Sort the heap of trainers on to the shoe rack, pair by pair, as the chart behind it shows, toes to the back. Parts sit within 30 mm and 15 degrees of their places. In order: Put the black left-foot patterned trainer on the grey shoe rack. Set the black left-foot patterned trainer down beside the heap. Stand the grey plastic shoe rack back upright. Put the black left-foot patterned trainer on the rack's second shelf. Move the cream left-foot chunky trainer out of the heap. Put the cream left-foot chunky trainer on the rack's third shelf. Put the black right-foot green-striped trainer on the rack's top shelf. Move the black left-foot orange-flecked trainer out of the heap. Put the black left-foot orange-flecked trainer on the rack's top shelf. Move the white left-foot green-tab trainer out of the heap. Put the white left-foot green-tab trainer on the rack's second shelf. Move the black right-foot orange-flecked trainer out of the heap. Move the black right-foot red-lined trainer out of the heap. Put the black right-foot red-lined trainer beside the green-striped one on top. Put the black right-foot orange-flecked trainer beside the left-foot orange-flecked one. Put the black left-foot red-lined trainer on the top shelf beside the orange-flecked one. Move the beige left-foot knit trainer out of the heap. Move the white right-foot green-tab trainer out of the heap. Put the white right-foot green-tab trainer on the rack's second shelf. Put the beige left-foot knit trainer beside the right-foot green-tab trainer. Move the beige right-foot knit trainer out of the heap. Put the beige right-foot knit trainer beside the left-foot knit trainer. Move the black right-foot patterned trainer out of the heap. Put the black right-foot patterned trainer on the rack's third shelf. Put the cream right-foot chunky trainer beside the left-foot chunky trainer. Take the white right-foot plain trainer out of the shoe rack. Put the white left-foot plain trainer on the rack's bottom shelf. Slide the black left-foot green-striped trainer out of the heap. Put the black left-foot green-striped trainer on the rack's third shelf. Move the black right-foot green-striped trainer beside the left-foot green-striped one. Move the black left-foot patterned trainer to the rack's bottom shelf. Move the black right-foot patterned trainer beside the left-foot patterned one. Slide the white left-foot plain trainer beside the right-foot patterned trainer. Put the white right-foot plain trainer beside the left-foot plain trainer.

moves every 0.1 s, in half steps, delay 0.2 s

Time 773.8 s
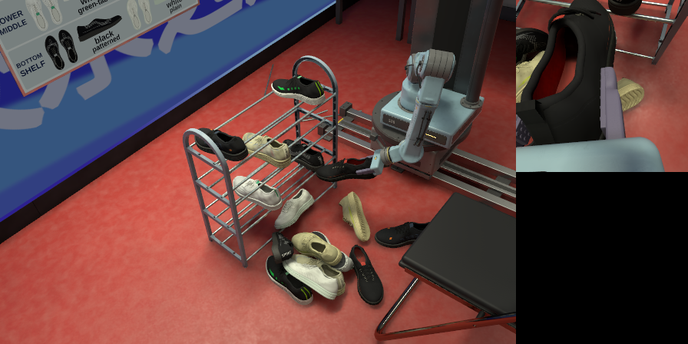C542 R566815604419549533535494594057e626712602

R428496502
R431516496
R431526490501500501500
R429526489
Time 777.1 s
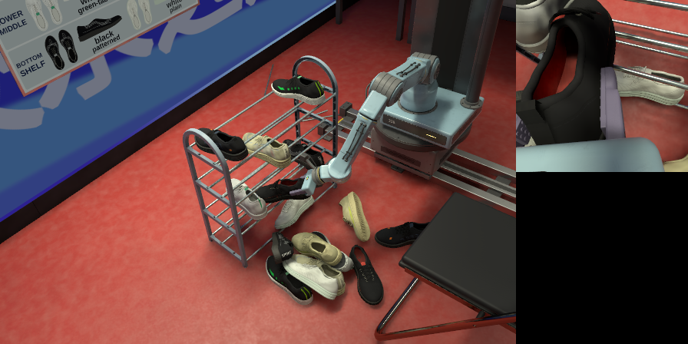C542 R505824588420551531533494594057e589738605

R483500480
R482500479
R484498479
R490498487
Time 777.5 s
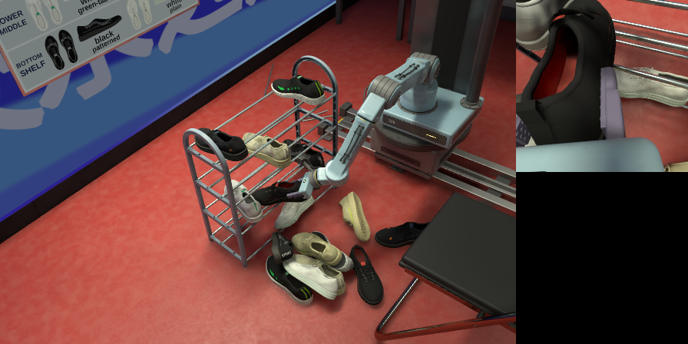C542 R501824584420551532533494594057e587742605

hold
hold
hold
R486498494
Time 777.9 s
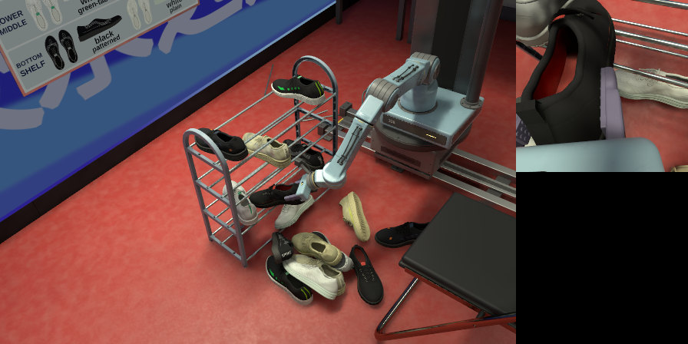C542 R499824582420551531533494594057e587743605

R472498489
R466500489500500503500
R466500489
R466500489
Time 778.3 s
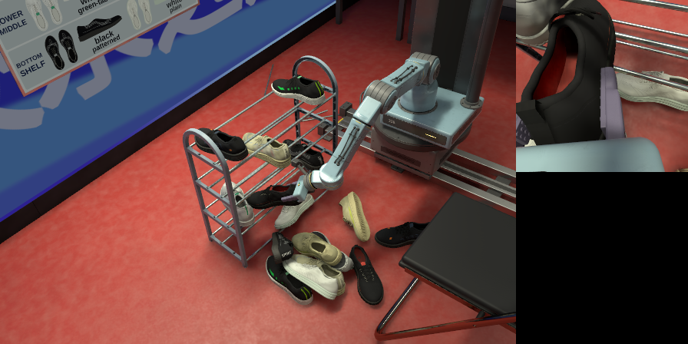C542 R496824580420551531533494594057e585745605

R469498489
R480498494
hold
hold
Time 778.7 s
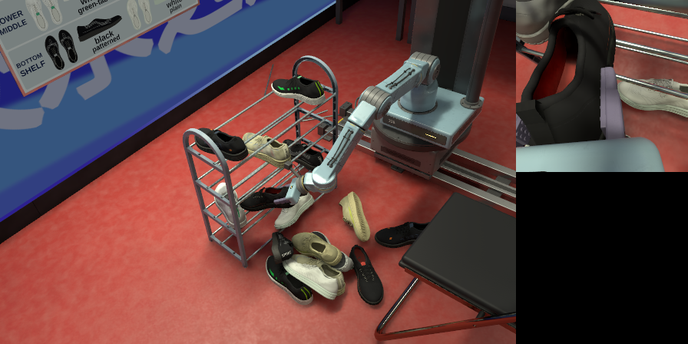C542 R489824578420551532533494594057e581753607

hold
R500498497
R499498499
R494500500
R489500503
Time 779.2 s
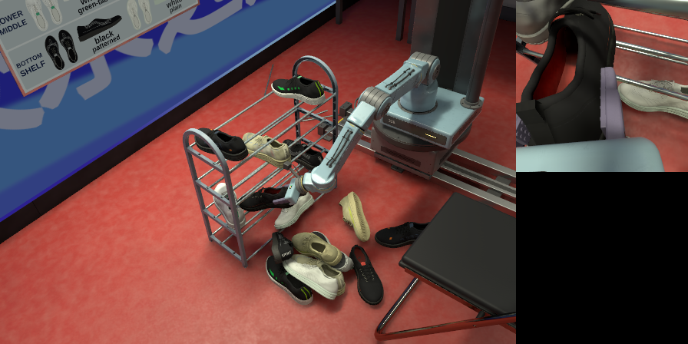C542 R489824578420551532533494594057e581753607

hold
hold
R500498500
hold
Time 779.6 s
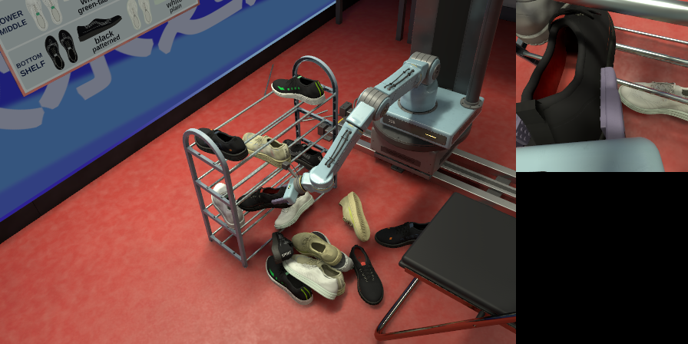C542 R487824578419550531533495594057e580754607

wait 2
R520490491500502500500
R542482483
R559468474
R566460476
R569454473
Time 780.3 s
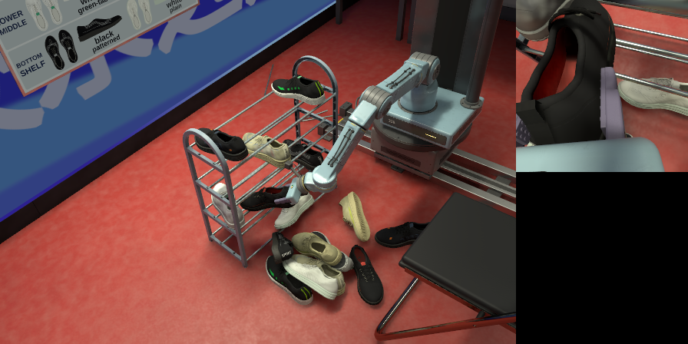C542 R492822577420551532534495594057e583751606

R569454473
R569454473
R569454473
R571460474500500503500e541460493
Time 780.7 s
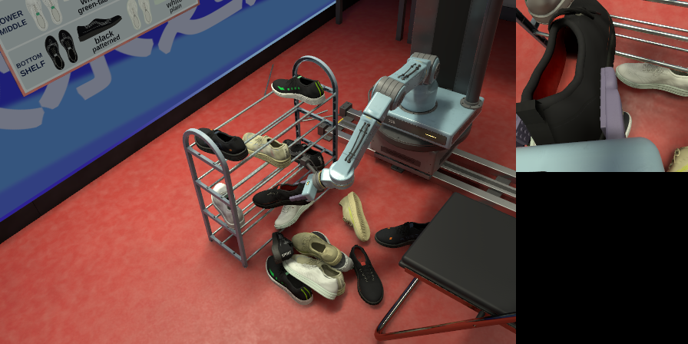C542 R508812570420551532534494594057e596736602

R568472477500500506500e542470491
R558520493503502514500
R542568508504504521500
R517582520504504521500
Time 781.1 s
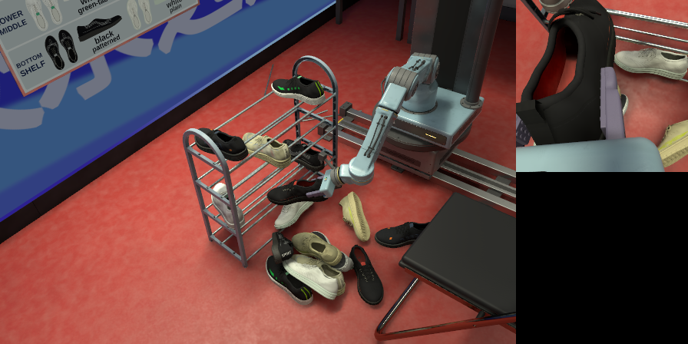C542 R522805565419550532534495594057e603730600

R489560523501504516500
R459540524
R442524524
R432514526501500501500
